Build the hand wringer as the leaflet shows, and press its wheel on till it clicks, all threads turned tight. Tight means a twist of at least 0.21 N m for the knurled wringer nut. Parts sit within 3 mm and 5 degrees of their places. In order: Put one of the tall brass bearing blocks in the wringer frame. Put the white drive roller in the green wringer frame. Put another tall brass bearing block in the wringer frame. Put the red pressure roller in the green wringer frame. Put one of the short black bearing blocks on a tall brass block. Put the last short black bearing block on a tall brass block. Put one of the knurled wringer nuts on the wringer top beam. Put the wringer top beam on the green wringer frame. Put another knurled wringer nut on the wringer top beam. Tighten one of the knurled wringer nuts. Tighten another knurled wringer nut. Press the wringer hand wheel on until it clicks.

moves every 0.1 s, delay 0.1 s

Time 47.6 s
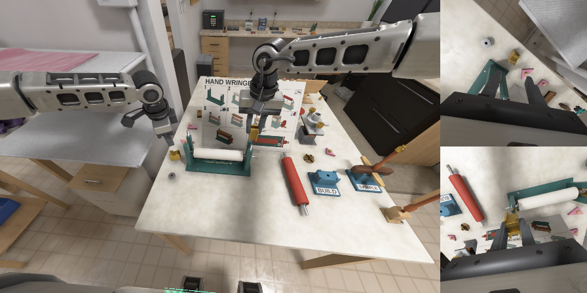C548 R528582342500600501401500510025e583511297 L453599350498598520480480596050e399529297 E504548

L492528501501516502500
L497522500501507501500
L499514500500502500500
L501506500
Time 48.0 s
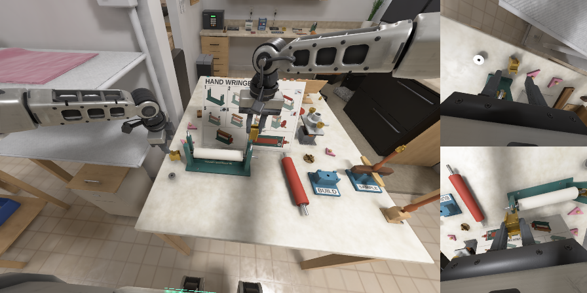C548 R528582342500600501401500510025e583511297 L451609350499598521495479598050e398533296 E504548

hold
L500500500
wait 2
R500508500
R500517501
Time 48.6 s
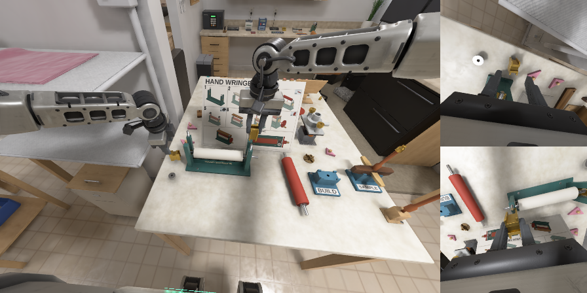C548 R528582342500600501401499510025e583512297 L451609350499598521495479598050e398533296 E504548

R500522501
R500521501
R500515500
R500509500
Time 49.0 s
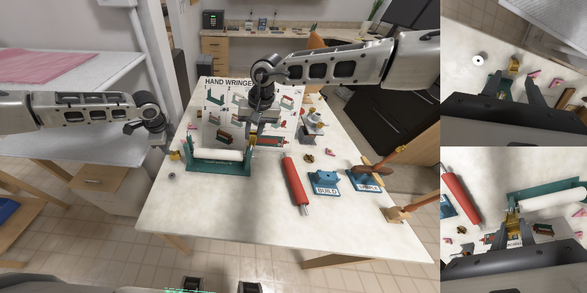C548 R528591342500600500401500510025e582516298 L451609350499598521495479598050e398533296 E504548

R500505500
R500504499
hold
hold
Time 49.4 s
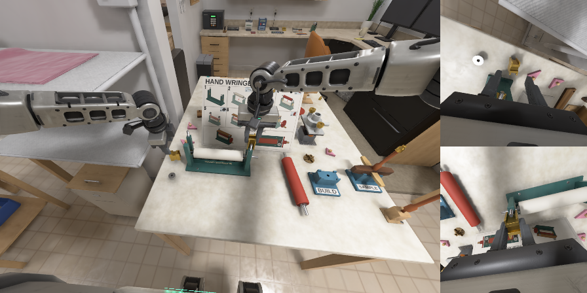C548 R528594342500600501401500510025e582517298 L451609350499598521495479598050e398533296 E504548

hold
R500504499
R500510499e497503502
R500516499499500499500e494504503
